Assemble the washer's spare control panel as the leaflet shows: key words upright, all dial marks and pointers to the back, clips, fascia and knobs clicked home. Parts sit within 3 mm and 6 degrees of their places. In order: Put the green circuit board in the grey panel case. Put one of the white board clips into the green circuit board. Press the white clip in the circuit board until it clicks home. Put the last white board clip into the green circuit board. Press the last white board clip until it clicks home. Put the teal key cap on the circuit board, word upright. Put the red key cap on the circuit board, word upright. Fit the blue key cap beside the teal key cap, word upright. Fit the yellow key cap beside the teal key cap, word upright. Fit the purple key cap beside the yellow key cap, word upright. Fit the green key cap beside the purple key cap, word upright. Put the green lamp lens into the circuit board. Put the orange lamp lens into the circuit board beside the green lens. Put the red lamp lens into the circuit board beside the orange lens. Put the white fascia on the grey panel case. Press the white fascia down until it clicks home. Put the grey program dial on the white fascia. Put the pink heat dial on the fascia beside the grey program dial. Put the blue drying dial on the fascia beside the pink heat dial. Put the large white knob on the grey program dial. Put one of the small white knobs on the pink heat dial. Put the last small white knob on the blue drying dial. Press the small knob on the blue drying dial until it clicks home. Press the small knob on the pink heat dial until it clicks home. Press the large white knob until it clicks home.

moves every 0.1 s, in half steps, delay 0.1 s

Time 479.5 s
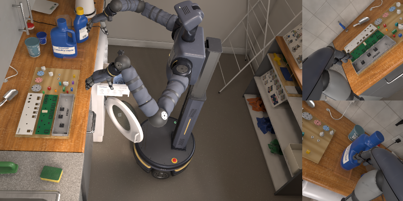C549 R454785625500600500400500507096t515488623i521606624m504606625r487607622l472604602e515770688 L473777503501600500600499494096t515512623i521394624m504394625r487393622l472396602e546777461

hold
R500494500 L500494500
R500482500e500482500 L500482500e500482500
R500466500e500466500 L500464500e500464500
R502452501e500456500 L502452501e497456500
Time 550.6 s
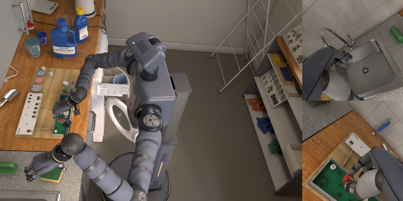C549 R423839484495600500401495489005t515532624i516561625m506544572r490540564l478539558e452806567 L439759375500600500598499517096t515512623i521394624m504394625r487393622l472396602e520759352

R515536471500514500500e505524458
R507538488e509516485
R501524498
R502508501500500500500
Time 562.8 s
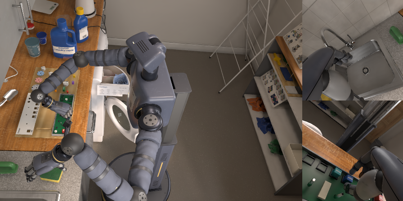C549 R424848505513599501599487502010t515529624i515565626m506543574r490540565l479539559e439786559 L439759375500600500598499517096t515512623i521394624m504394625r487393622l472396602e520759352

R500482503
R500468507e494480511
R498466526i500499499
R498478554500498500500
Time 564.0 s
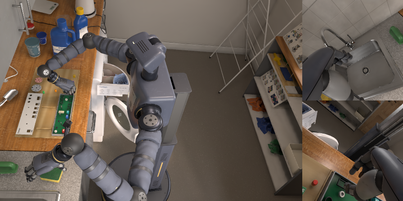C549 R422840548507600500600493505010t515529624i515564625m506543574r490540566l479539559e450774592 L439759375500600500598499517096t515512623i521394624m504394625r487393622l472396602e520759352

R496500603501498506500
R495498602501498506500
R495500598
R496502593500498503500
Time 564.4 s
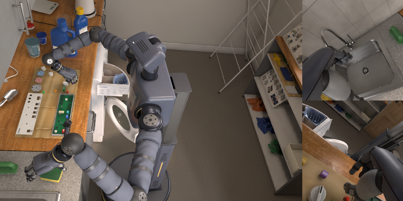C549 R421840573503600500600497507010t515529624i515564625m506543574r490540566l479539559e458771602 L439759375500600500598499517096t515512623i521394624m504394625r487393622l472396602e520759352

R496504588499496504500
R495504582501498506500
R496508568e518492516
R499514547502498501500e511494509
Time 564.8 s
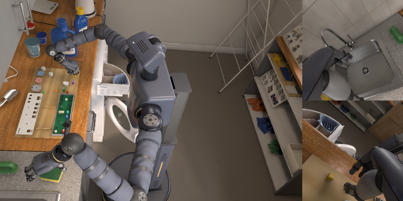C549 R420842589500600500600500508010t515529624i515564625m506543574r490540566l479539559e463770607 L439759375500600500598500517096t515512623i521394624m504394625r487393622l472396602e520759352

R499512527502498501500
R499506512
hold
hold
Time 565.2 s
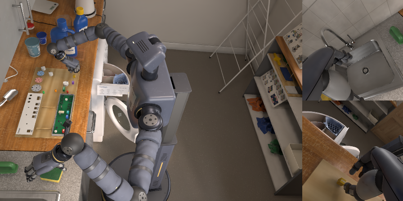C549 R419843592500600500600500509010t515529624i515564625m506543574r490540566l479539559e464769607 L439759375501600500598499517096t515512623i521394624m504394625r487393622l472396602e520759352

hold
R501512498500504500500
R502526501500506500500
R502530501
R500528500499502502500
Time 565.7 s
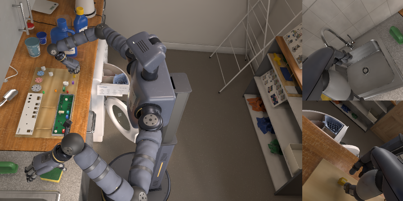C549 R420848592500600500600500506010t515529624i515564625m506543574r490540566l479539559e463771607 L439759375500600500598499517096t515512623i521394624m504394625r487393622l472396602e520759352

R500522500
R502516501
R500508500
hold
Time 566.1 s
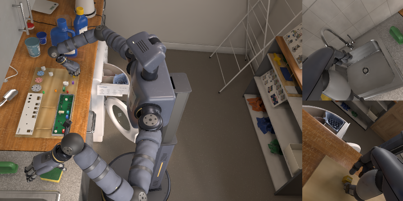C549 R420851592499600500600501505010t515529624i515564625m506543574r490540566l479539559e463773606 L439759375500600500598500517096t515512623i521394624m504394625r487393622l472396602e520759352

hold
Rt500504500i500498500
Ri500497500
Rt500504500
Rt500504500i500497500
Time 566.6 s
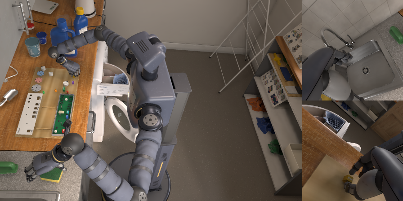C549 R420851591499600500600501505005t515533624i516562625m506543574r490540566l479539559e463773606 L439759375500600500598499517096t515512623i521394624m504394625r487393622l472396602e520759352

Ri500497500
Rt500499500i500500501
Rt500501500i500499500m500500499r500500499
R500494500t500503499i500498499l500500499
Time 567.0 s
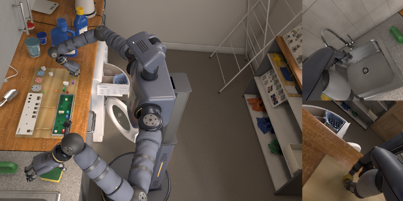C549 R419851591499600500600501505004t515534624i516561626m506543574r490540566l479539559e463773606 L439759375500600500598499517096t515512623i521394624m504394625r487393622l472396602e520759352

R500490500m500500498r500500498
Rl500500498
hold
hold
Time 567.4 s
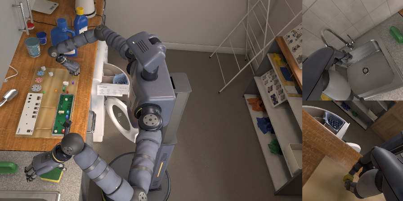C549 R419850591499600500600501505002t515535624i516560625m506544572r490540564l479539557e463772606 L439759375500600500598499517096t515512623i521394624m504394625r487393622l472396602e520759352

R502478501m500500499
R501456496
R502452471501500498500
R504462442
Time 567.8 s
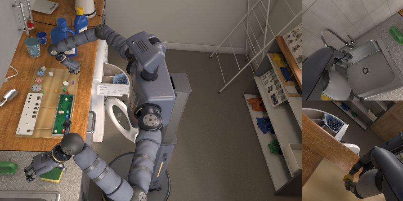C549 R420844591499600500600501505002t515535624i516560625m506544571r490540564l479539557e464770607 L439759375501600500598499517096t515512623i521394624m504394625r487393622l472396602e520759352

R503476421500500497500e479494484
R504486410e473500476
R505492402501502496500e466502469
R505498398
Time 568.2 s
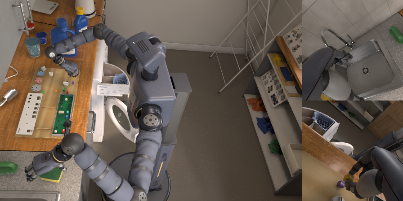C549 R421839570502600501600498505002t515535624i516560625m506544571r490540564l479539557e459770603 L439759375500600500598499517096t515512623i521394624m504394625r487393622l472396602e520759352

R505498395500500497500
R505500392498500496500
R505500392498500496500
R505502395500500497500
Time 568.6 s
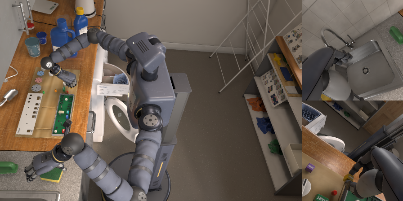C549 R422839547504600501600496505002t515535624i516560625m506544571r490540564l479539557e450773592 L439759375500600500598500517096t515512623i521394624m504394625r487393622l472396602e520759352

R506504401500502497500e466508443
R505508408500502497500
R504512420
R504518432500500497500
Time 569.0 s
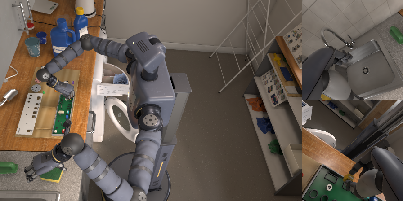C549 R423840529506600501600494504002t515535624i516560625m506544571r490540564l479539557e443776579 L439759375500600500598499517096t515512623i521394624m504394625r487393622l472396602e520759352

R503526454
R501530476
R500522493
hold
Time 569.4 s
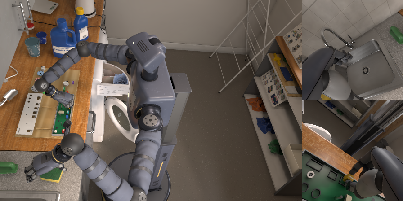C549 R423846520507600501600493504002t515535624i516560625m506544571r490540564l479539557e441780573 L439759375501600500598499517096t515512623i521394624m504394625r487393622l472396602e520759352

hold
hold
R499502502497502500500
R499504502496502499500
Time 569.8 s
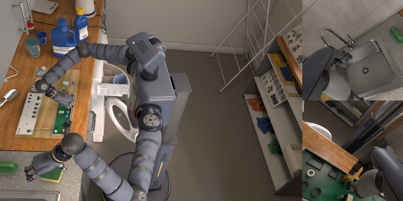C549 R423846520507600500600493504002t515535624i516560625m506544571r490540564l479539557e441780574 L439759375500600500598500517096t515512623i521394624m504394625r487393622l472396602e520759352

R500506503497502498500
R502506501
R500506500
R500506500
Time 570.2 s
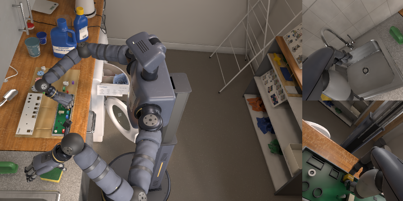C549 R423848520508600499600492503002t515535624i516560625m506544571r490540564l479539557e442781574 L439759375500600500598499517096t515512623i521394624m504394625r487393622l472396602e520759352

hold
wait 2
Rt500501500i500499500
Rt500499500i500499500
Rt500498500i500502500
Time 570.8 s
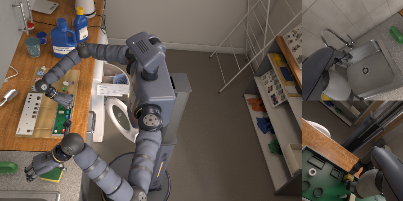C549 R423848520508600499600492503003t515534624i516560625m506544571r490540564l479539557e442781574 L439759375500600500598499517096t515512623i521394624m504394625r487393622l472396602e520759352

Rt500497500i500503500
hold
Rt500497500
Rm500500502r500500501l500500501
Rr500500502l500500502
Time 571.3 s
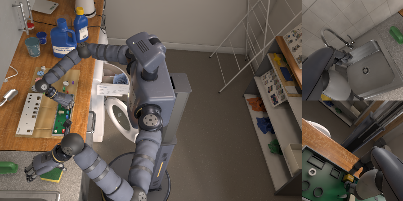C549 R423848520508600499600492503008t515530624i516563625m506544572r490540564l478539558e442781574 L439759375500600500598499517096t515512623i521394624m504394625r487393622l472396602e520759352

R500498500i499501500m500500502
R500492500t500499500
R500480503m500500501
R501466508
R500466530e505476526
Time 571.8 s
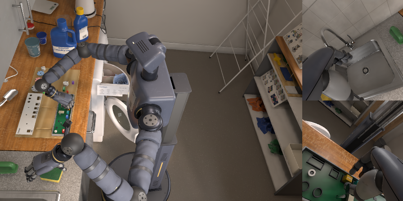C549 R423845521508600498600492503009t514530624i515564625m506544574r490540565l478539559e442779575 L439759375500600500598499517096t515512623i521394624m504394625r487393622l472396602e520759352

R496478560500500503500e516474548
R496488583
R497494596500500503500
R495498602502500504500
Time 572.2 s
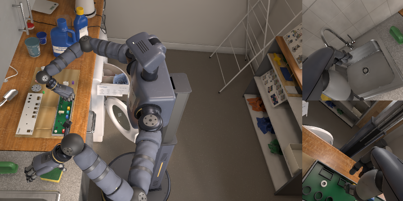C549 R422841534506600499600494503009t514530624i515564625m506544574r490540565l478539559e447775587 L439759375500600500598499517096t515512623i521394624m504394625r487393622l472396602e520759352

R495500605501500506500
R496500603e538482555
R497500602502498504500e535480547
R495500595
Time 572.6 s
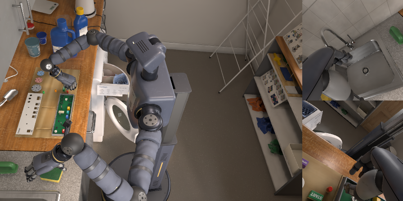C549 R421841557503600499600497503009t514530624i515564625m506544574r490540565l478539559e455772599 L439759375500600500598499517096t515512623i521394624m504394625r487393622l472396602e520759352

R497504586502500504500
R498508572
R497514553
R498514532502500501500
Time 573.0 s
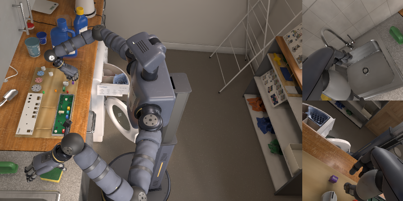C549 R420842576500600499600500503009t514530624i515564625m506544574r490540565l478539559e461771605 L439758375500600500598500517096t515512623i521394624m504394625r487393622l472396602e520759352

hold
hold
hold
R500500500
